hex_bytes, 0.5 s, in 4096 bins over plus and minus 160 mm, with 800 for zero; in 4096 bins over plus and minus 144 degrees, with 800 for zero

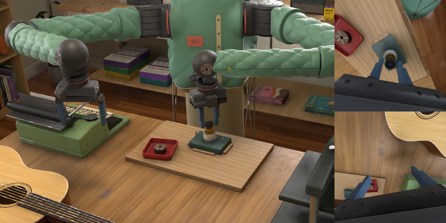R -299 717 1327, 0 100 0, -99 0 15, 110. L 75 841 1488, 0 100 0, 96 0 27, 37. Camera 949, -4 47 88, 100 7 0

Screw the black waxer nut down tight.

8008028008008008000008027FC8048007FE4E1AA4
